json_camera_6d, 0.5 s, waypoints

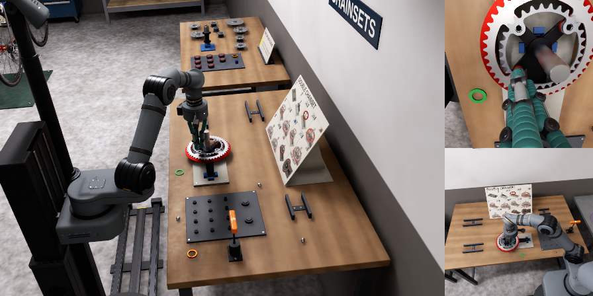R -99 -14 1775, 5 82 57, 68 -45 58, 12. Base. Camera 1070, -5 -82 -57
{"arm": {"position": [-0.099, -0.014, 1.775], "rotation": [-0.734, -0.360, 0.576, 0.677, -0.448, 0.584], "gripper": 0.012}, "base": [0.000, 0.000, 0.000]}

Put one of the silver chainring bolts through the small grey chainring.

{"arm": {"position": [-0.097, -0.004, 1.781], "rotation": [-0.734, -0.360, 0.576, 0.678, -0.447, 0.583], "gripper": 0.009}, "base": [0.000, 0.000, 0.000]}
